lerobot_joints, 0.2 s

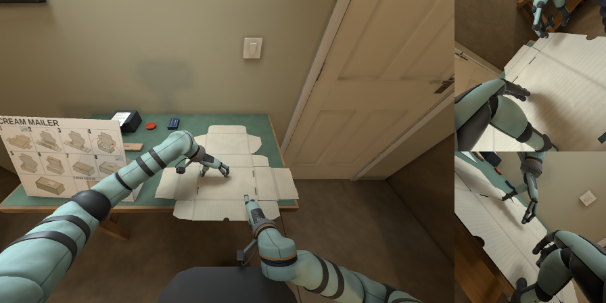R joints 14 30 -57 139 6 -102 87, 341 -72 27, 31 5 -95, 94 16 31, 30, tips 13 10 91, 13 69 92, 5 37 62. L joints 52 33 -42 86 104 -83 -22, 493 52 25, 0 -2 -100, 1 100 -2, 81, tips 13 10 103, 18 -89 104, 3 -90 105. Torso joints 230. Base. Head 0 40. Camera 150 0 553, 67 0 -75, 0 -100 0
{"right_j1.pos": 14.3, "right_j2.pos": 30.3, "right_j3.pos": -57.1, "right_j4.pos": 138.6, "right_j5.pos": 6.4, "right_j6.pos": -101.6, "right_j7.pos": 87.4, "right_grip.pos": 37, "right_thumb_x.pos": 13.1, "right_thumb_y.pos": 10.2, "right_thumb_z.pos": 90.6, "right_index_x.pos": 13.1, "right_index_y.pos": 68.6, "right_index_z.pos": 91.5, "right_middle_x.pos": 5.5, "right_middle_y.pos": 36.6, "right_middle_z.pos": 62.5, "left_j1.pos": 52.4, "left_j2.pos": 32.8, "left_j3.pos": -42.2, "left_j4.pos": 86.2, "left_j5.pos": 103.6, "left_j6.pos": -83.4, "left_j7.pos": -21.8, "left_grip.pos": 100, "left_thumb_x.pos": 12.7, "left_thumb_y.pos": 10.4, "left_thumb_z.pos": 103.3, "left_index_x.pos": 17.8, "left_index_y.pos": -89.0, "left_index_z.pos": 104.3, "left_middle_x.pos": 3.5, "left_middle_y.pos": -89.5, "left_middle_z.pos": 105.2, "t1.pos": 230.5, "forward.pos": 0.0, "left.pos": 0.0, "turn_left.pos": 0.0, "pan.pos": -0.1, "tilt.pos": 40.1}

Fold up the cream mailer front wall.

{"right_j1.pos": 14.4, "right_j2.pos": 30.9, "right_j3.pos": -57.8, "right_j4.pos": 137.8, "right_j5.pos": 5.6, "right_j6.pos": -100.6, "right_j7.pos": 88.1, "right_grip.pos": 37, "right_thumb_x.pos": 13.1, "right_thumb_y.pos": 10.1, "right_thumb_z.pos": 90.4, "right_index_x.pos": 13.1, "right_index_y.pos": 68.6, "right_index_z.pos": 91.5, "right_middle_x.pos": 5.5, "right_middle_y.pos": 36.6, "right_middle_z.pos": 63.0, "left_j1.pos": 51.6, "left_j2.pos": 32.3, "left_j3.pos": -42.3, "left_j4.pos": 85.4, "left_j5.pos": 102.6, "left_j6.pos": -82.6, "left_j7.pos": -23.1, "left_grip.pos": 100, "left_thumb_x.pos": 12.7, "left_thumb_y.pos": 10.3, "left_thumb_z.pos": 103.3, "left_index_x.pos": 17.8, "left_index_y.pos": -89.0, "left_index_z.pos": 104.3, "left_middle_x.pos": 3.5, "left_middle_y.pos": -89.5, "left_middle_z.pos": 105.3, "t1.pos": 230.3, "forward.pos": 0.1, "left.pos": -0.1, "turn_left.pos": 0.0, "pan.pos": -0.1, "tilt.pos": 40.1}
